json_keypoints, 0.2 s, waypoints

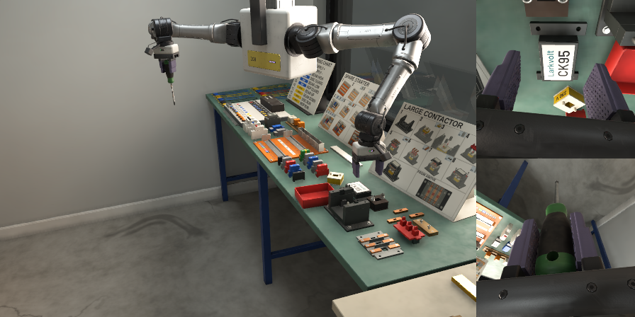R 419 -240 404, 0 0 -100, 48 -87 0, 31. L 175 607 113, 0 1 -100, 83 -55 0, 68. Base. Camera 1296 1376 763, -55 -73 -40, -78 62 -7
{"right": {"points": [418.5, -240.3, 524.5, 406.3, -217.9, 404.4, 431.3, -262.9, 404.6]}, "left": {"points": [175.1, 606.5, 233.2, 211.4, 582.8, 113.0, 138.2, 631.5, 113.4]}, "base": [0.0, 0.0, 0.000]}

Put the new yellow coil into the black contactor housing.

{"right": {"points": [418.4, -240.4, 525.0, 414.0, -231.9, 405.0, 423.7, -249.4, 405.0]}, "left": {"points": [165.5, 560.7, 231.1, 197.8, 531.9, 110.9, 132.8, 590.9, 111.3]}}
